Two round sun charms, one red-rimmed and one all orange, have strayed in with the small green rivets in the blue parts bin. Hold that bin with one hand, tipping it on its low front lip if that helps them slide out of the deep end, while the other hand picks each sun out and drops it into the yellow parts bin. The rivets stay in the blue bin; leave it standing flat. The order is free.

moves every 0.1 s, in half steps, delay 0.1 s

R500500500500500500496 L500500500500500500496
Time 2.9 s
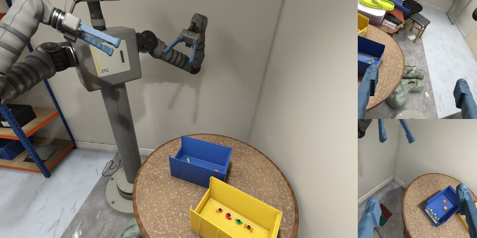C534 R438537430580556524550462422124e346559370 L496559472454551427411475538124e524598562

R510512495502504500500 L509508487500500498500
R525530486504510502489 L523520468502500496490
R542554475508518505500 L538536445505502492500
R555572468509522507494 L552548426509502491484
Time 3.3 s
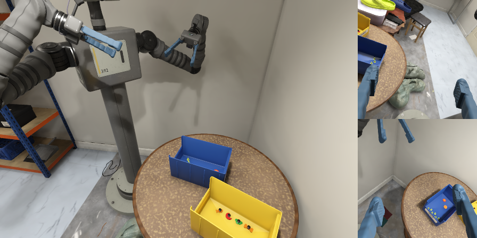C534 R442541428580556521547464419113e347561370 L499561468455552428411476538115e525596561

R563584463511528509500 L561556413509502487500e526470472
R569592461511530509493 L566560407509500487493e527474460
R573594460511532509500 L568562403509500485500e526478448
R574596458513532507493 L570562401509500485494e525480440
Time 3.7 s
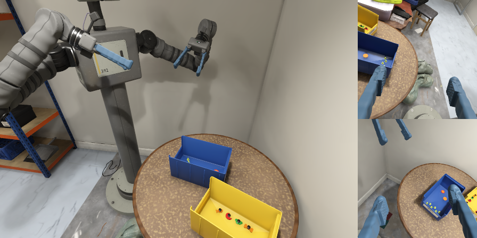C534 R453555422580559512535472410100e350567371 L509571453457559432410480539101e529591555

R574596458513532507500 L570562401509500485500e523482432
R574598456513532507493 L570562401509500485494e520486427
R574598458511532509500 L568564401509500485500
R574598456511532509493 L570564399507500485493
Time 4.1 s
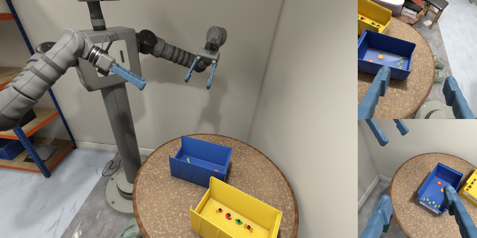C534 R466571415578562503519481404086e356575373 L520581436462566436409485539089e533588543

R574598458511532509500 L570562399507500485500
R574596458511532509493 L570562399509500485494
R574596458511532509500 L568564401509500485500
R574598458511532507493e551534520 L568564401509500485493e498486404
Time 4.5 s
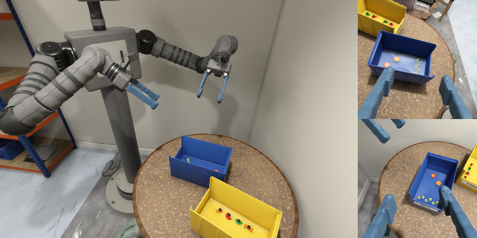C534 R478588407574567494502489401072e364582376 L532592419466573440409490539076e535585529

R575598460511532507500e547512512 L566568401507500485500e492488401
R575598460511530507494e548500508 L562570403507500485493e486486399
R575596460511528507500e550486504 L558576404507500485500e482486400
R575596460509526507494e554488508 L552582406507500487492e476486400
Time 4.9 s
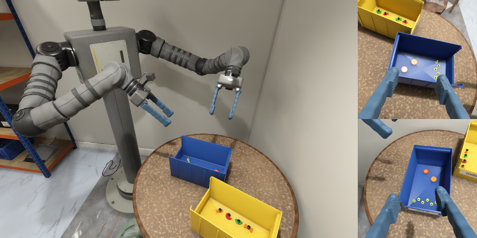C534 R491604401569571486485495401059e372583377 L543604403471578444408495540062e533583512

R573592462508522505500e555498514 L543588411507500487500e470490403
R573590466508518505497e555500516 L535592418505500488496e465496409
R564580471506514502500e551502518 L521590431505500490500
R558570476504510502500e545508520 L510584447
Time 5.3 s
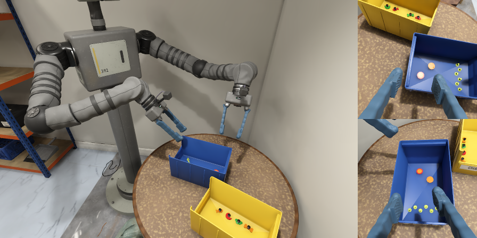C534 R503619395565574482474499403050e382583380 L549619389475581447409499541050e527581496

R541550485 L503562464
R523528492 L499536482
hold
L498504498
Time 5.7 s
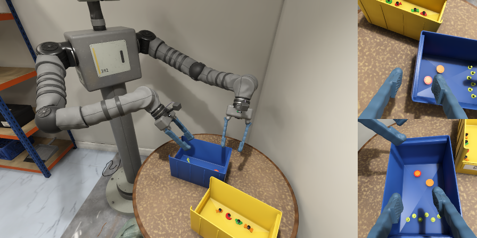C534 R508626393564574481472500404050e386584382 L549627385477582448409500541050e524582491

hold
hold
R514512497 L497518492500500500494
R527526492500500498497 L495538484500500500489
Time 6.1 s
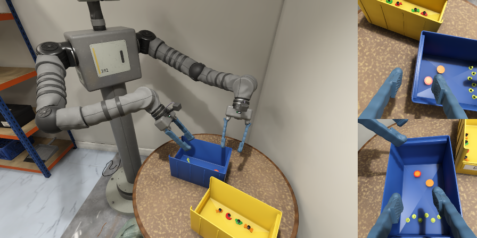C534 R508626393564574481472500404050e386584382 L549627384477582448409500540050e524583491

R541542489e529514518 L492554477
R547550486e537502519 L492556475498498500488
R555556484e546504524 L494548479
R560562483 L495540486500498500488
